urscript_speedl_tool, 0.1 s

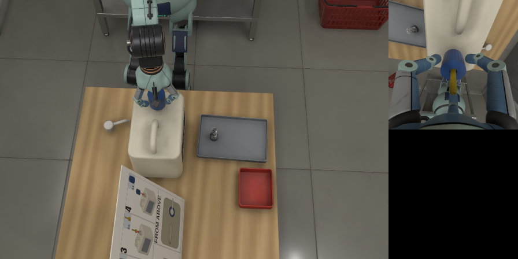R -112 1088 650, 0 100 1, -92 -1 39, 54, tips 0 -35 146, 31 17 146, -31 17 146. Camera 1310, 0 89 45, 100 1 0

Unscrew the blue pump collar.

speedl(in_tool([0.000, 0.000, 0.000, 0.03, 0.07, 1.93]), a=5)
rq_move(158)
set_thumb([0.000, 0.000, 0.000])
set_index([0.000, 0.000, 0.000])
set_middle([0.000, 0.000, 0.000])
